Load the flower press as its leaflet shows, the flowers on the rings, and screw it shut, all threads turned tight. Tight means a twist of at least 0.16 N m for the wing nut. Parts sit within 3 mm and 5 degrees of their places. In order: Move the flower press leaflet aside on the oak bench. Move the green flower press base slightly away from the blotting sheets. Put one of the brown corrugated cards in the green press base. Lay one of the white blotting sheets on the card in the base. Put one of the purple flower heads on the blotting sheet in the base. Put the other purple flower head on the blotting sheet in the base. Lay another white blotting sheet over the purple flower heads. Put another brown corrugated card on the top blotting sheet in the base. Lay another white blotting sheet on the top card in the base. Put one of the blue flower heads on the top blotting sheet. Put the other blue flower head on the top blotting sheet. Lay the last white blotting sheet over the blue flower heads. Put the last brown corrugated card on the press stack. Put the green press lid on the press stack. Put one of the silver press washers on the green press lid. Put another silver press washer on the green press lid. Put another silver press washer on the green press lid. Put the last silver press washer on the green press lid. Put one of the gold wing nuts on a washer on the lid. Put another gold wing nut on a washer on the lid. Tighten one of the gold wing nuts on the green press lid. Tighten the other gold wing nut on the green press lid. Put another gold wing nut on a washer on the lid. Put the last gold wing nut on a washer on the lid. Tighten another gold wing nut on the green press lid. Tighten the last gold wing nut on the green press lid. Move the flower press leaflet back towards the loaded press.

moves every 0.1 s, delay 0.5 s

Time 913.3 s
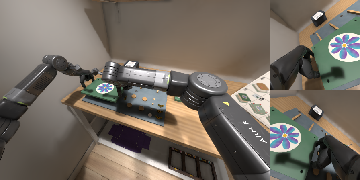C541 R483595354495600503534499594039t512510624i514584625m506543574r490540566l479539559e554548303 L425595374506600499468501405039t511490624i513417625m506456573r490460565l479461558e392570281 E500530

R551495510501495501500t511500500i503502500e544503488 L564496502501499499500t505500501m500500502r500500502
R551495510501495501500t511500500e540504487 L564495502501499499500l501500501
R551496510500496501500e540505484 L564495502501499499500i503502500
R552495511500496501500e535503484 L565495502500499499500t506499500i503504500
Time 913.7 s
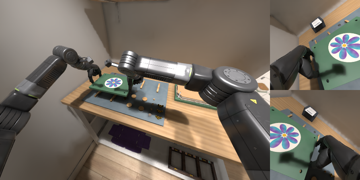C541 R501586358495600503531499595040t514509624i515583625m506543574r490540566l479539559e570544302 L442586376506600499472501404038t510489624i513416625m506456569r490459561l479460556e399567288 E500530

R551495511500496501500i502502500 L565496502500499500500t506496500i503506500m500500499r500500499l500500499
R551495511501496501500i502502501 L565495501501499499500m500500497r500500498l500500498
R550495511501496501500t510500500 L564496501501499499500t506498500i503504500
R550495511501496501500 L564495501501499499500t506499500i503503500m500500499
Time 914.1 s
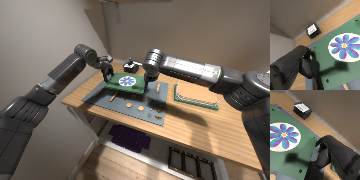C541 R523586362495600503527499596040t515509624i516584625m506543574r490540566l479539559e588545297 L463585378506600499476501403038t509489624i512415625m506456571r490459563l479460557e411566295 E500530

R548495510500496501500i501502500e520503485 L562495501501499499500t505500500
R543497508500496501500t506501501e517502486 L557497499501499499500i502502501m500500501l500500501e549487503
R535498505501496501500t502506500i500497500m500500498r500500499l500500499e514502488 L549499496501499499500m500500502r500500501
R519501498t501506500i501496500m500500497r500500497l501500497 L533501492t505500501
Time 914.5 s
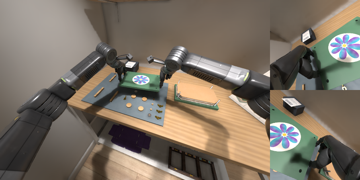C541 R545585367494600502523499597040t515509624i516584625m506543574r490540566l479539559e602547290 L484585380506600499480500402037t510488624i513416625m506456570r490459563l479460556e426563301 E500530

R505504492i501495500m500500497 L518505488r500500502l500500501
R494503492t503504500m500500497r500500497l501500497 L507504489t505501501m500500501
Rt503502500m500500497r500500497l500501498 Lt505500500
Rt504500500i503497500r499501498 Lt505498500i502503500
